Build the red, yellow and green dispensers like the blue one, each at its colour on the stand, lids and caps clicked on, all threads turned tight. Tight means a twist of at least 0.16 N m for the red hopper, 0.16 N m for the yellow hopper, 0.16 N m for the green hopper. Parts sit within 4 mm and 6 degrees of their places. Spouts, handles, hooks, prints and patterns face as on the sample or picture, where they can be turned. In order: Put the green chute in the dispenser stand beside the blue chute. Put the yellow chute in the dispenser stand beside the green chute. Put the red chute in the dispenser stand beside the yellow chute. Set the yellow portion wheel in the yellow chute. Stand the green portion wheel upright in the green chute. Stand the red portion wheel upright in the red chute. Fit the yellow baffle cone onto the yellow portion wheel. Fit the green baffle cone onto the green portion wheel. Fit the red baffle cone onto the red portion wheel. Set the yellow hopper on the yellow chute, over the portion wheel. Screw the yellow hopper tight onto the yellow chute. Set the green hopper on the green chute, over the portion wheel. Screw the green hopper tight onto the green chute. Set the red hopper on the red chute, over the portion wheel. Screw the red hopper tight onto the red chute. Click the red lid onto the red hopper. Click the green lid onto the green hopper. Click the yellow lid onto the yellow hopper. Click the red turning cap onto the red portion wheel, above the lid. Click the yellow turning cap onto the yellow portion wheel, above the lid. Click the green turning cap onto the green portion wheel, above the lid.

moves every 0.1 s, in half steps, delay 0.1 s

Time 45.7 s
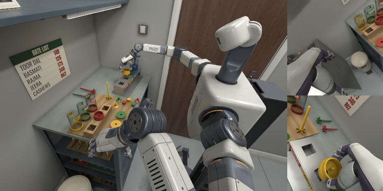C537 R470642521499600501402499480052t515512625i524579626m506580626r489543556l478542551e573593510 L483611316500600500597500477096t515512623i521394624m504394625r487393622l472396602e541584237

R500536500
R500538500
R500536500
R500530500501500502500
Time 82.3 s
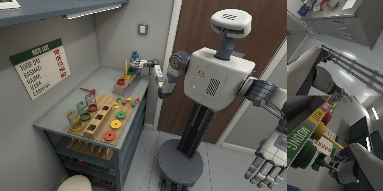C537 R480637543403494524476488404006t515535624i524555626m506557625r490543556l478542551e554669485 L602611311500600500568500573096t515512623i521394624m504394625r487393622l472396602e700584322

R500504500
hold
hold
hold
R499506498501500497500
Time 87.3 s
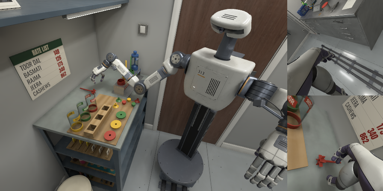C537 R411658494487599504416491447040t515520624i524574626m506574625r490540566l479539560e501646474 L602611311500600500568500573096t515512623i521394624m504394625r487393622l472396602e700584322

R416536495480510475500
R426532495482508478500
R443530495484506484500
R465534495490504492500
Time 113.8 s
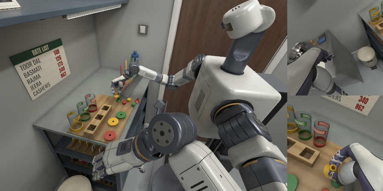C537 R461650460492594467403500524011t515532624i524558626m507558625r490541557l478541551e563637482 L493600298500600500600500493096t515512623i521394624m504394625r487393622l472396602e563573230

R510408554500526500500i498493498l500501500
R510408554499526498500t501508498i499494498
R510408554501528497500
R511408555502528499500
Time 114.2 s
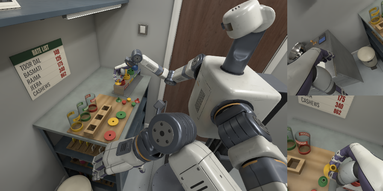C537 R463631471486594469410501543011t515531624i524558626m507558625r490543556l478542551e559630487 L493600298500600500600500493096t515512623i521394624m504394625r487393622l472396602e563573230

R511412558502528499500
R512420567500528500500
R514430577500530500500
R515450589502530499500
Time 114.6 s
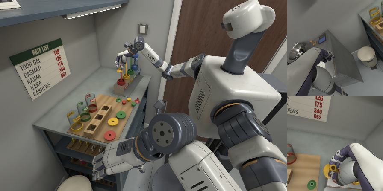C537 R465613484480594473421501561011t515531624i524558626m507558625r490543556l478542551e556621492 L493600298500600500600500493096t515512623i521394624m504394625r487393622l472396602e563573230

R518466600502532499500
R519484601502530499500
R520494603502528499500
R518500600502526499500
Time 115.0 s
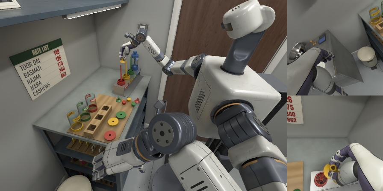C537 R468607505476595479436501577011t515531624i524558626m507558625r490543556l478542551e558616497 L493600298500600500600500493096t515512623i521394624m504394625r487393622l472396602e563573230

R515504589502524499500
R510516556500516500500t502510498i498494498
R505524528t502508498
R500524507
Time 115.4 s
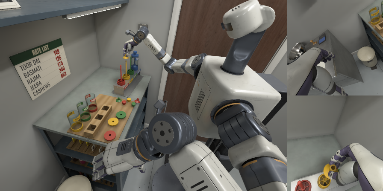C537 R471609521473595482448501585011t515531625i524558626m507558625r490543556l478542551e561616498 L493600298500600500600500493096t515512623i521394624m504394625r487393622l472396602e563573230

R500514500
Rm499498499
R500504500
R500502500
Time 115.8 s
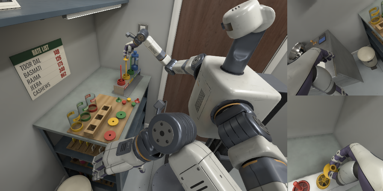C537 R471611521473595483448501585012t515531625i524558626m506557625r490543556l478542551e562617498 L493600298500600500600500493096t515512623i521394624m504394625r487393622l472396602e563573230

hold
hold
R500504500
R498508501501500502500
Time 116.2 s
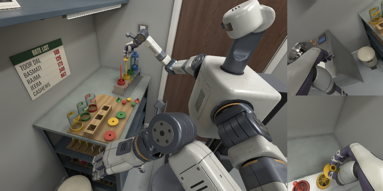C537 R471612521473595483448501585011t515531625i524558626m506557625r490543556l478542551e562617498 L493600298500600500600500493096t515512623i521394624m504394625r487393622l472396602e563573230

hold
R500504500
R500508500t500509498
R500514500
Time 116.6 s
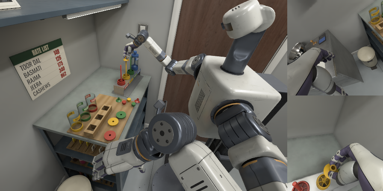C537 R471613522472595483448500585011t515531625i524558626m506557625r490543556l478542551e563618497 L493600298500600500600500493096t515512623i521394624m504394625r487393622l472396602e563573230

R500516500
R500514500
hold
hold
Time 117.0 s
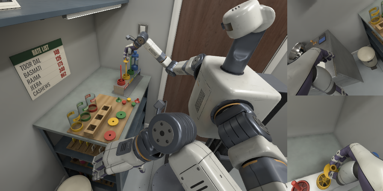C537 R471616522473595483448500585011t514531625i524558626m506558625r490543556l478542551e564619497 L493600298500600500600500493096t515512623i521394624m504394625r487393622l472396602e563573230

hold
R500514500
R500532500
R500552500
R500562500
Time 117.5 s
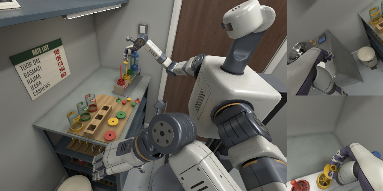C537 R471620522473595483448500585011t514531625i524558626m506558625r490543556l478542551e566622496 L493600298500600500600500493096t515512623i521394624m504394625r487393622l472396602e563573230

R500570500
R500570500
R500570500
R500566500
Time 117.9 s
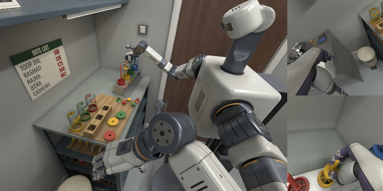C537 R471635522473595483448500585011t514531625i524558626m506558625r490543556l478542551e570629492 L493600298500600500600500493096t515512623i521394624m504394625r487393622l472396602e563573230

R500556500
R500542500t501506498i499495498m500499499
R500530500t500502500i500498500m500499500
R502522499t500499500i500501500m500501500
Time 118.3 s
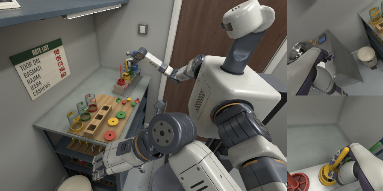C537 R471645522473595483448500585012t514531625i524558626m506558625r490543556l478542551e572632489 L493600298500600500600500493096t515512623i521394624m504394625r487393622l472396602e563573230

R500512500t500497500i500503500m500503500
R500504500t500495500i500505500m500506500
Rt501490499i500512499m500511500r500499502l501498503
Rt501494500i500510500r500498506l500499503
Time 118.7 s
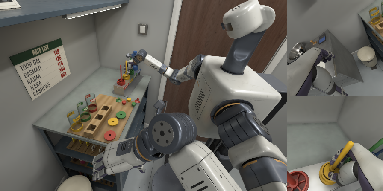C537 R471648522473595483448500585020t514527625i524562626m506562625r490543556l478542551e572633489 L493600298500600500600500493096t515512623i521394624m504394625r487393622l472396602e563573230

Rt501498500i500506500r500499504l500499504
R503498501t500501500r500499503l500499502
R516494509r500500502l501498504
R530488516500502500500
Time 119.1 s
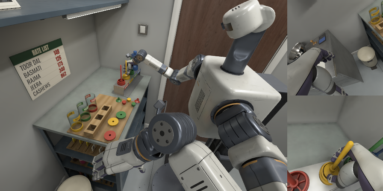C537 R471647522473595483448500585032t515523625i524570626m506570625r490541561l478540555e573633489 L493600298500600500600500493096t515512623i521394624m504394625r487393622l472396602e563573230

R549486505500506500500r500500502l501499503
R561486482500510500500m501501500r500500502
R552492445500518500500r500500502l500500502
R535496410500524500500r500500502
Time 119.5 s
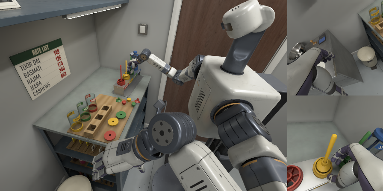C537 R482645521471595485453500588032t515524624i524570626m506570625r490541564l479539558e582635488 L493600299500600500600500493096t515512623i521394624m504394625r487393622l472396602e563573230

R510500391500526500500
R493502388500526500500e472530466
R481502387498526501500e453526464
R476506388498524501500e440526459
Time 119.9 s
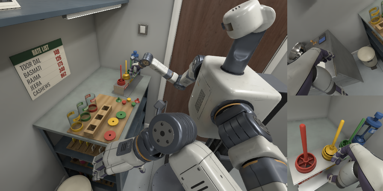C537 R484645499468594491470499595032t515524624i524570626m507571625r490541565l478539560e578642480 L493600298500600500600500493096t515512623i521394624m504394625r487393622l472396602e563573230

R470516392500526500500e433528449
R463528400500526500500e432528440
R454546412498526501500e437526434
R451562425498526501500e446524433
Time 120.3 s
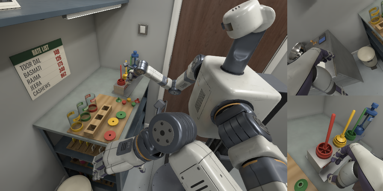C537 R477649478466594497488499599032t515524624i524570626m507571625r490541565l478539560e564648468 L493600298500600500600500493096t515512623i521394624m504394625r487393622l472396602e563573230

R450572442500524500500
R453572460500520500500
R465560478500514500500
R480542492
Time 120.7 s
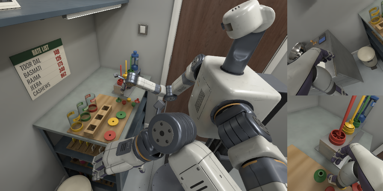C537 R467663467466594502505500600032t515524624i524570626m507571625r490541565l478539560e557651456 L493600298500600500600500493096t515512623i521394624m504394625r487393622l472396602e563573230

R492522498
hold
hold
hold
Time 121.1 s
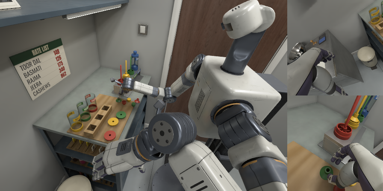C537 R465667466466594503506499600032t515524624i524570626m507571625r490541565l478539560e557652455 L493600298500600500600500493096t515512623i521394624m504394625r487393622l472396602e563573230

R498512501
R494524502
R491530501498500501500
R491528501t500505500i500494500m500496500
